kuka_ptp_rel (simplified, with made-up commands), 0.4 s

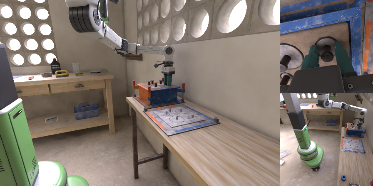R joints -57 73 93 84 -74 -85 -28, 830 97 125, 0 0 -100, -1 -100 0, 34. Torso joints 495. Base. Camera 304 -742 335, 34 90 -27, 93 -36 -3

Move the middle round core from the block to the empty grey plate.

PTP_REL {A1 -0.07, A2 0.03, A3 -0.01, A4 0.22, A5 -0.02, A6 -0.08, A7 -0.13}
GRIP(0.0)
